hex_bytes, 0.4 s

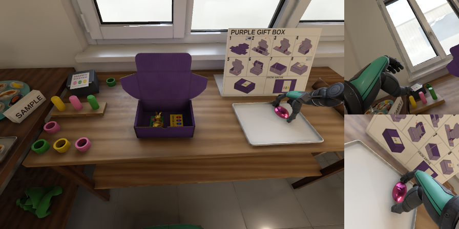R 496 483 443, 1 100 1, -12 0 99, 81, tips 15 -1 124, 24 95 126, 7 95 125, -10 40 66, -22 40 59. L -429 239 222, 25 52 81, 5 83 -55, 55, tips 15 -12 124, 21 -82 126, 4 -82 126, -13 -83 121, -27 -85 109. Base. Head -3 40. Camera 501, 1 75 66, 100 -1 0

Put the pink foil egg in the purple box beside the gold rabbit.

8037FE80C8008008003E07FE86B80D8007DF80B8017BF80B8017FF7D78057FD7E58008008008008008006B6800800800800800800800800800800800800800800800800800800800800
